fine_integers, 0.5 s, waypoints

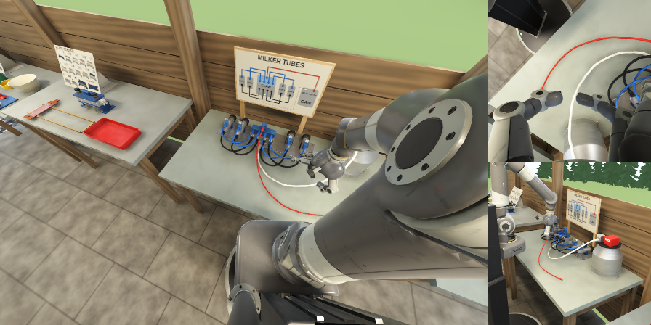R 337 -127 256, 0 3 -100, 89 45 1, 22, tips 0 -24 158, 30 124 157, 0 21 160, -30 124 157. Base. Head 2 56. Camera 11 159 863, 56 2 -83, 3 -100 0
33707,-12717,25599,-16419,-26599,-345,2161,0,-2370,15794,3035,12417,15709,0,2121,16022,-3034,12430,15677,0,0,0,348,9780

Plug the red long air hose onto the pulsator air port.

19297,-23029,22096,-20415,-22729,-1252,2152,0,-2383,15813,3034,12423,15702,0,2131,16014,-3034,12355,15758,-15,0,2,347,9765
